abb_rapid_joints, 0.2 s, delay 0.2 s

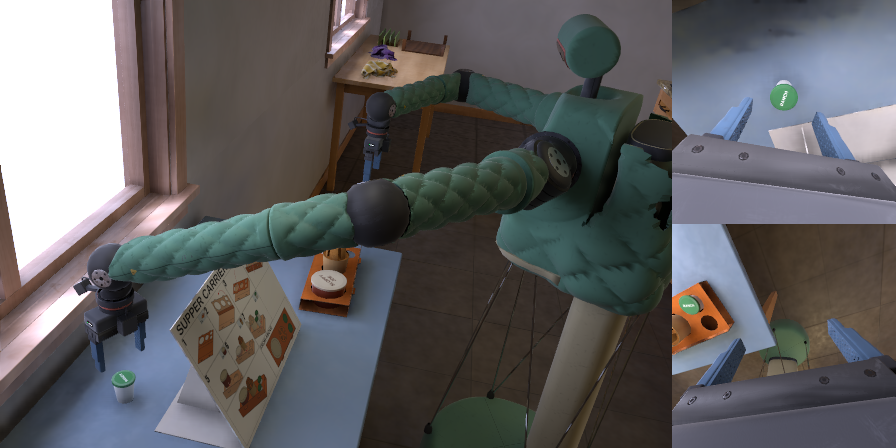R joints 86 28 -88 118 -94 91 -108, 618 39 222, 0 1 -100, 30 -96 -1, 110. L joints -47 102 17 63 112 -67 -30, 600 1006 117, -1 0 -100, -8 -100 0, 80. Torso joints 704. Base. Camera -243 1596 972, 47 -75 -47, -82 -57 10
T_ROB_R: MoveAbsJ [86.1,28.4,-87.9,117.6,-93.5,91.2,-108.1], vmax, fine, tool0;
T_ROB_R: g_MoveTo 110.0;
T_ROB_L: MoveAbsJ [-46.6,101.9,16.9,62.7,112.4,-67.4,-29.8], vmax, fine, tool0;
T_ROB_L: g_MoveTo 79.7;
Set_torso [704.1];
Set_base [0.0,0.0,0.0];

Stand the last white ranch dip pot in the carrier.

T_ROB_L: MoveAbsJ [-48.9,102.1,17.5,62.5,113.5,-65.6,-30.6], vmax, fine, tool0;
Set_base [0.1,0.0,0.0];
